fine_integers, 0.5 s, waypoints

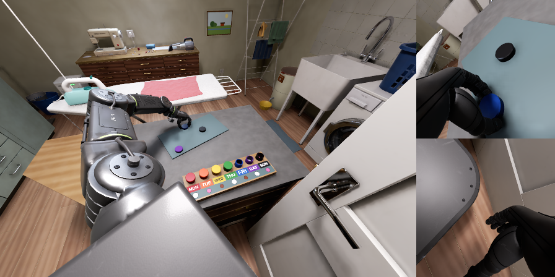R 42 -260 356, -49 -8 -87, 87 -2 -49, 81, tips 13 -10 103, 18 89 104, 3 90 105, -11 90 102, -24 88 86. L 421 625 800, 0 0 -100, -99 15 0, 37, tips 13 -14 104, 20 -63 106, 5 -63 105, -8 -34 55, -18 -32 50. Base. Head 48 47. Camera 104 61 1363, 46 51 -73, 74 -67 0
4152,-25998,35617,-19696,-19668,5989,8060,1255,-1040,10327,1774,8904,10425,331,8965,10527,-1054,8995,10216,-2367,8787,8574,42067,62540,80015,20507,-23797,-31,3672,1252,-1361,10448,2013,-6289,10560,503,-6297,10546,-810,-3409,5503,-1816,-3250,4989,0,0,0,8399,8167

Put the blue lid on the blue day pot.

4143,-25995,35605,-19692,-19667,5985,8060,1252,-1034,10329,1776,8898,10428,330,8961,10529,-1056,8989,10218,-2368,8783,8577,42056,62397,81069,20506,-23790,-29,1966,1371,-3277,10023,1880,-5303,10321,502,-5386,10242,-805,-3412,5093,-1728,-3376,4597,-37,16,1,8392,8165
